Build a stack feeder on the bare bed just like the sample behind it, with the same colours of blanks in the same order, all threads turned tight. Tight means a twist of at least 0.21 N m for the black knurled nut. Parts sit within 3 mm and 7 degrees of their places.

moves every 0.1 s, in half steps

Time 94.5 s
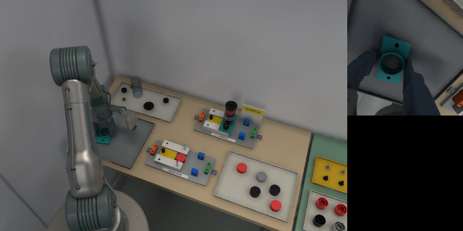C553 R422817462507600499599493486067e423669418

R500510498
R501498498
hold
R500498498
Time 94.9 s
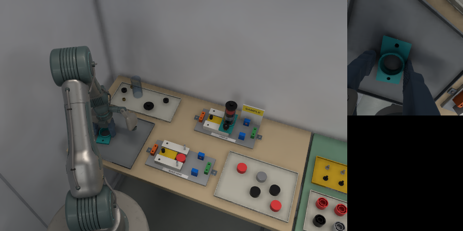C553 R422817462507600499599493486067e423669418

hold
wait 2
R500498498500500502460
R500498498500500502460
R501498498500500500460
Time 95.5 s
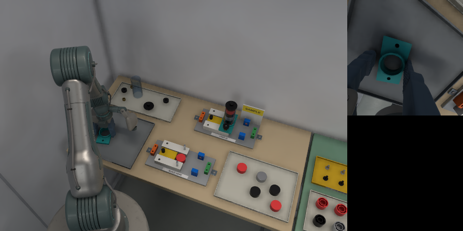C553 R421817462507600499599493486064e423669418

R501498498500500500460
R501498498500500500490
R501498498500500500490
R501494496500502500490
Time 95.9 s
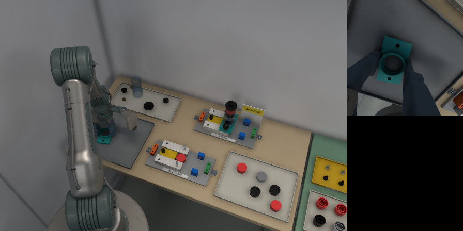C553 R421817463507600499599493486057e423669418

R501476496500512500500
R507454494500526500500
R522440488500546500500
R540440480500566500500
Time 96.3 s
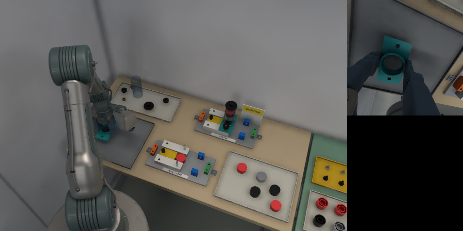C553 R423810462506600498595493469057e425664414

R555452472500578500500
R563464470498582500500
R564474468498584499500
R563476470498584499500
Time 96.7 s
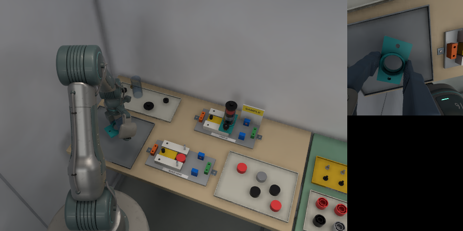C553 R437802455504600494557493418057e433658408

R560480469500584498500
R558482469500584500500
R559484471500584500500
R559486471498584500500
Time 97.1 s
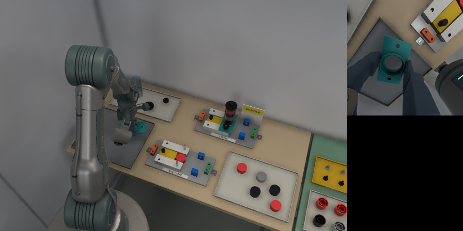C553 R449799450499600493501493400057e441655403

R559488473498584499500
R557488474500584498500
R557488472500584498500
R559488471500584500500
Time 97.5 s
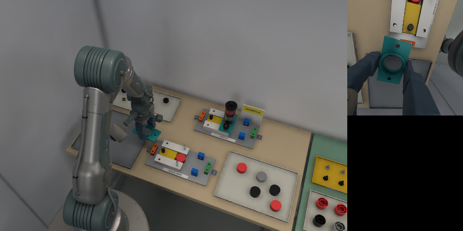C553 R460797445496600494444492417057e448653399

R559488473500584500500
R561490473500584498500
R561490471500584498500
R563492470500584498500
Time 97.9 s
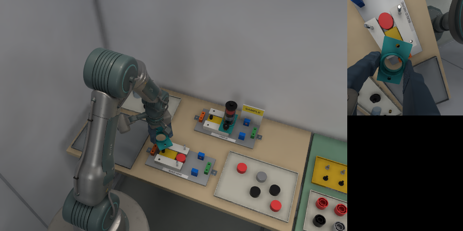C553 R471796440493600497410492456057e455652394

R567492469500584498500
R570496468500582498500
R570500468500578498500
R565508470500570498500
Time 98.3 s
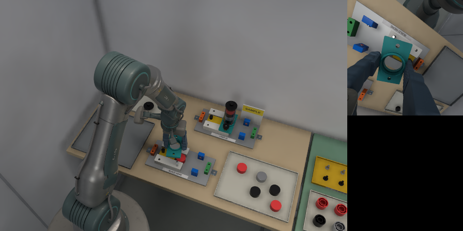C553 R487796433492600501402492519057e462651389

R544516479500550498500
R522524488500528498500
R505518497500510498500
hold
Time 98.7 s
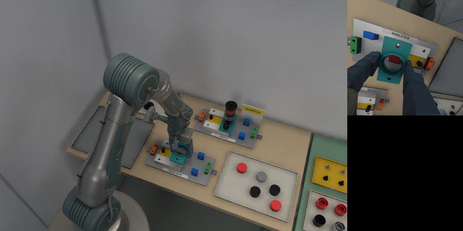C553 R491800431493600502407493537057e467654390

R500498498
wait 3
R498498499
hold
hold
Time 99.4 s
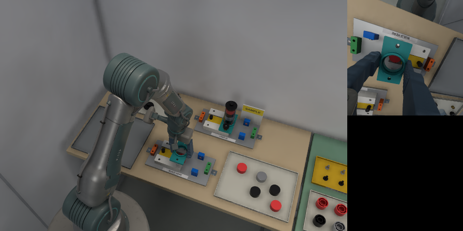C553 R491800431493600502407493536057e467654390

hold
hold
hold
R498498499
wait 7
R500504498502502500500
R500508498
R499510496
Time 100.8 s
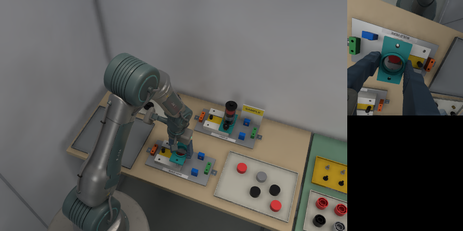C553 R491801431493600503408492537057e468654391

R500510498500500498500
R498510499
R498510499
R500508498
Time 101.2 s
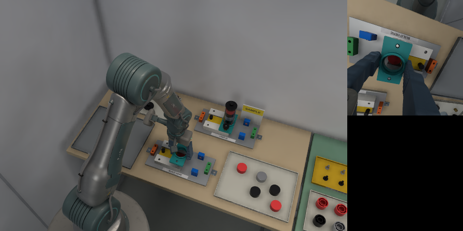C553 R491804431494600503407493537057e469655392

R500508498
R500510498
R498510499
R498510499
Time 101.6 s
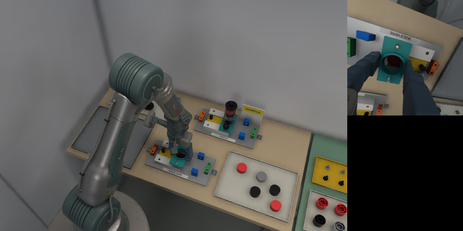C553 R491806431494600503407493537057e470657394

R500508498
R500510498
R500510498
R498510499
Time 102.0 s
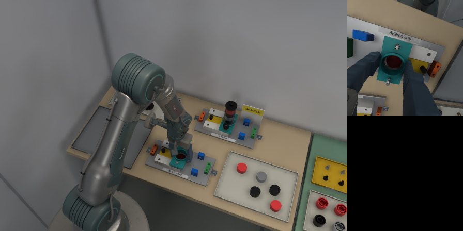C553 R491809431494600503407493537057e471659395

R498508499
R498508499
R500506498
R500498498
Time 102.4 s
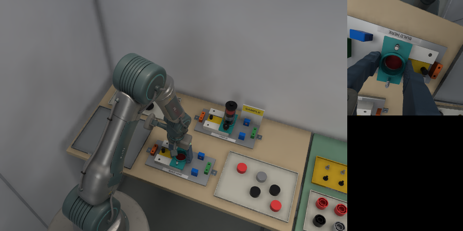C553 R491810431494600503407494537057e471659396

hold
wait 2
R498498499
hold
R498498499500500500510
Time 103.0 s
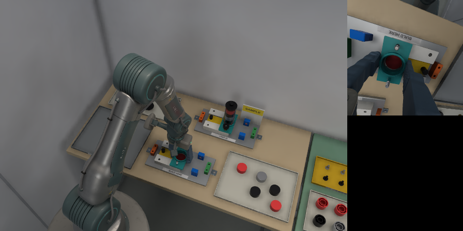C553 R491810431494600503407493537057e472659396

R498498499500500500507
hold
hold
hold
R500494498
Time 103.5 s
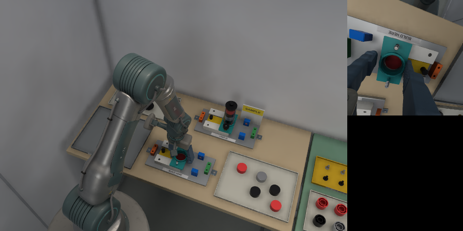C553 R491810431494600503407493537064e471659396

R498488500
R495472503502506501500
R489458513505514503500
R473454533508524506500
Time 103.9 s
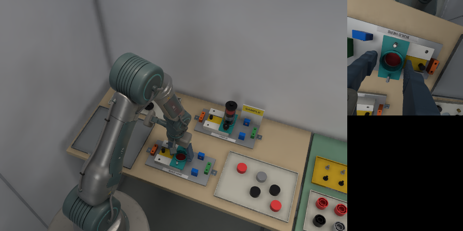C553 R490805432493600505409492541064e469656393

R457460558513536511470
R439470585516550517500
R426478601519562520500
R422484608519568526500
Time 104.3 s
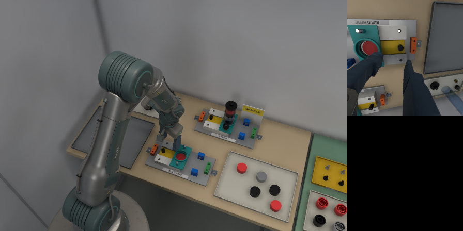C553 R479799447487598518428479567040e463654394

R423488607520570530500
R429490604518570533500
R428492600517570535500
R429494598516568539500
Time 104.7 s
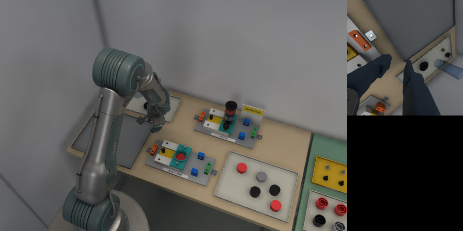C553 R465798469480591536474459588034e458657400

R431494597514566542500
R431496597511564545500
R431496597510562547500
R429500598509560551500
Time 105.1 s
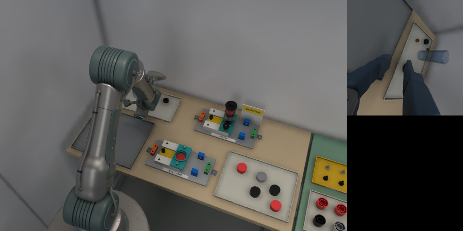C553 R451797488474581553528454584034e453662409

R428504602507558554500
R427510605505554554500
R426516601505550552500
R438524583503540545500
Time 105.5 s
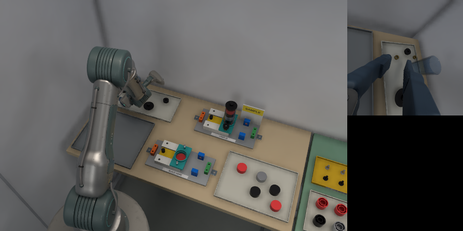C553 R438799507470570565567467567034e447672420

R453534561503530536500
R474538535502520524500
R489538515502512516500
R497522503
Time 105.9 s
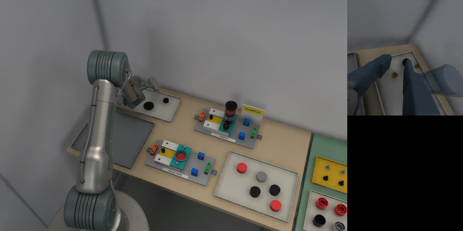C553 R429807519468562571585485551034e444682428

R501510496
hold
hold
hold
hold
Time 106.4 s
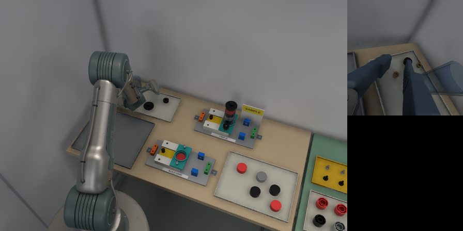C553 R429808519468562572585485551034e445684429

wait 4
R501496498
hold
hold
R501500496502500500486
R501504494
R502508493
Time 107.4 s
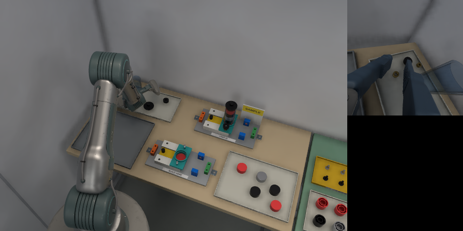C553 R429809518468561572585485551024e445684429

R503508495
R503508495
R501508496
R499508496
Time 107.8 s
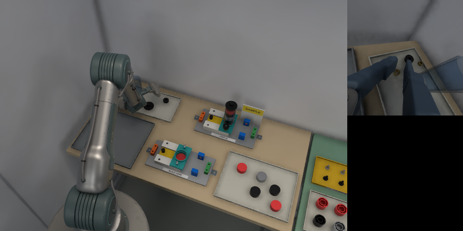C553 R430811518468561572585485551020e445686430

R499508496
R497508497
R497508495
R497508495
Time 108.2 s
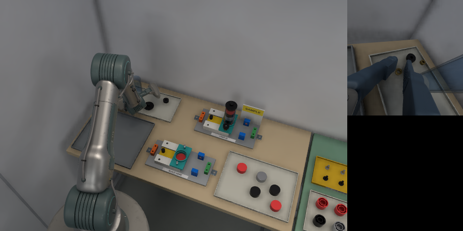C553 R429813518468561572585485551020e445688431

R499506496
R501506498
R501496498
hold
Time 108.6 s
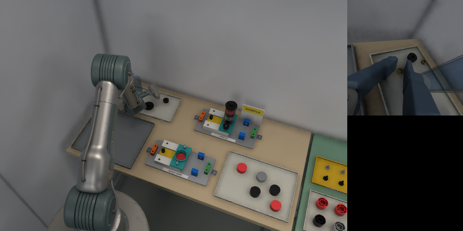C553 R429814517468561572585485551020e445688431

hold
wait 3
R500496498500500500492
hold
hold
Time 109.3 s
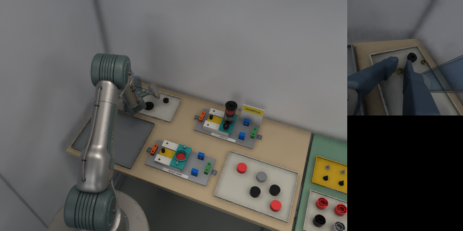C553 R429814517468561572585485551018e445688431

hold
R501492496500500500495
R502472493500496500500
R507452486500490500500
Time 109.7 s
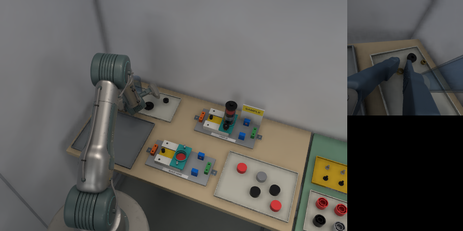C553 R429813517467562572584485551015e445687430

R519442467500482500500
R532444445500476502500
R549452416500466502500
R563460396500456502500
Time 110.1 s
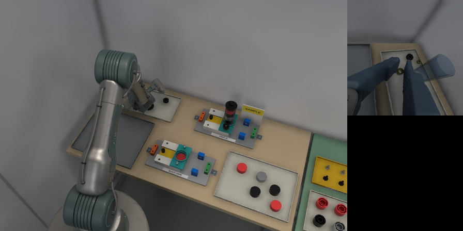C553 R435802507457561566575485564015e453677423

R570468382500450502500
R571474378498446500500
R570478376498444500500
R570482376498440500500
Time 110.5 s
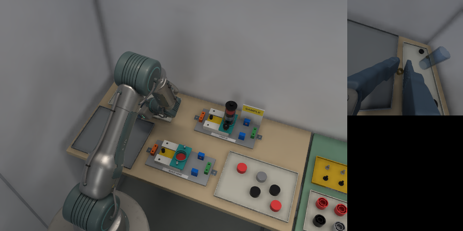C553 R449797484436561547548484586015e470673413

R572484375498440500500
R574486373498440500500
R576486372498442500500
R576488372500442500500
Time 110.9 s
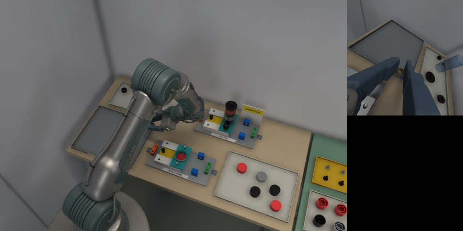C553 R464794459423561518511484598015e482674406

R576490374500442500500
R575492377498444500500
R575494379498448500500
R571498386498454500500
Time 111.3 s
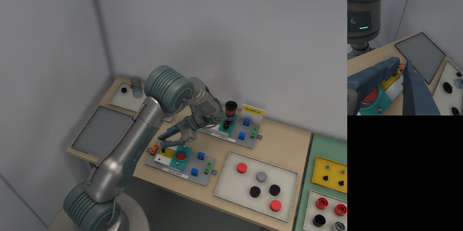C553 R479792435422562489475484595015e490676401

R560504401498462500500
R545510425498472500500
R527520452498482500500
R513524476500490500500
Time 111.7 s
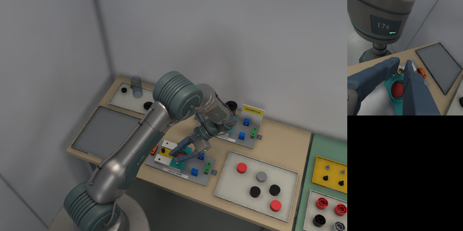C553 R489794419425561474456484589015e495679398

R502518491500494498500
hold
hold
R498498499
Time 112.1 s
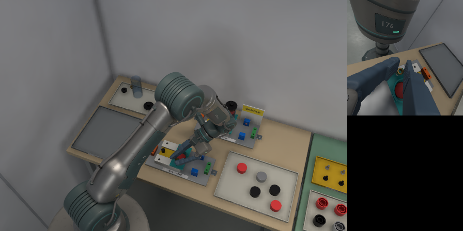C553 R490797418426561472454485588015e496680399

hold
hold
R498498500
R496498501
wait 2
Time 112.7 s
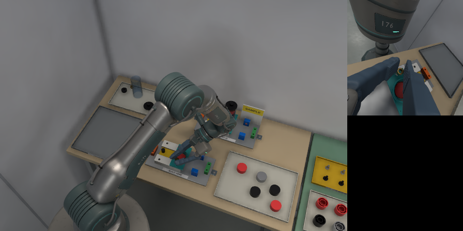C553 R489797418426561472454485588015e496680399

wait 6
R498500499
R498504499
R498506499502500500500
R498506499
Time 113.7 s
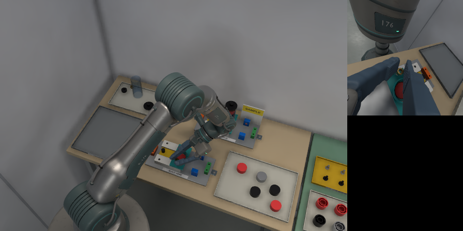C553 R489798418426561472454485587015e496681399

R498504499
R498504499
R498506499
R498508499
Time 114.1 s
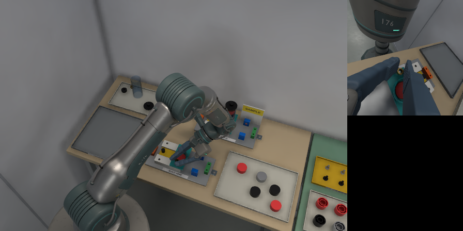C553 R489799418426562472454484587015e497681400

R498508499
R498508499
R498508499
R498508500
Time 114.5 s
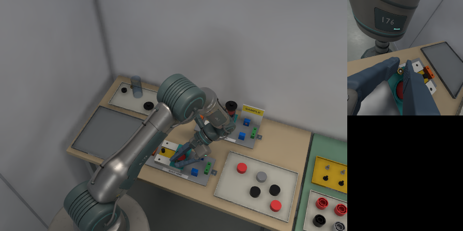C553 R489802418426562472454484587015e497683400

R498508500
R498508499
R498508499
R498508499
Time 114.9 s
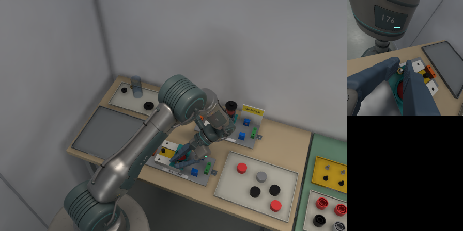C553 R489804418426562472454484587015e498684401

R498506499
hold
hold
hold
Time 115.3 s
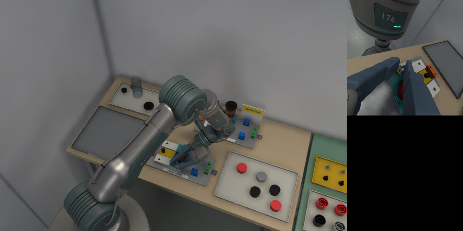C553 R489805418426562472454484587015e498685401

R498498500500500500510
R498498500500500500505
hold
R498498499
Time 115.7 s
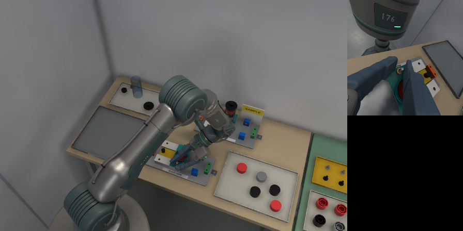C553 R489805418426562472454484587020e498685401

hold
hold
R498496499
R496492501
R496480501
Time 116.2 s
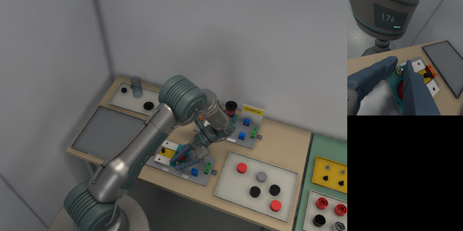C553 R489804418426562472454484587020e498685401

R496462501
R495448505502496500500
R489440515507488502500
R478442534512478505500
